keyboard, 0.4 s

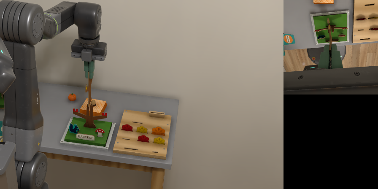R -129 862 1353, 0 100 1, 99 0 -13, 3. Base. Camera 1102, 3 57 82, 100 -6 0

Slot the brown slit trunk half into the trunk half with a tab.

> d1 f7 x3
